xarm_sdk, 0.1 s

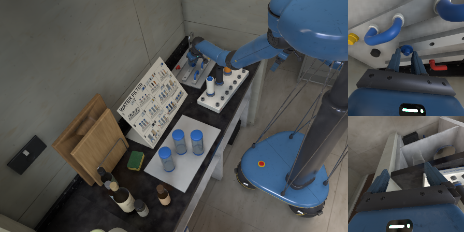R 355 -82 868, 27 13 -95, -43 90 0, 94. L 708 297 813, 39 4 -92, -11 99 0, 31. Base. Camera -513 856 1988, 59 -17 -79, -44 -89 -13
right.set_servo_cartesian([355.1, -82.2, 867.8, -180.0, 17.4, -154.2])
right.set_gripper_position(850)
left.set_servo_cartesian([707.5, 297.4, 813.5, -179.9, 23.0, -173.9])
left.set_gripper_position(276)
base.move(0.0, 0.0, 0.0)

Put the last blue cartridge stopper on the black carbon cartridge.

right.set_servo_cartesian([355.2, -82.0, 868.1, -180.0, 17.4, -154.2])
left.set_servo_cartesian([707.4, 297.4, 813.3, -179.9, 23.0, -173.9])
left.set_gripper_position(0)
base.move(0.1, 0.0, 0.0)
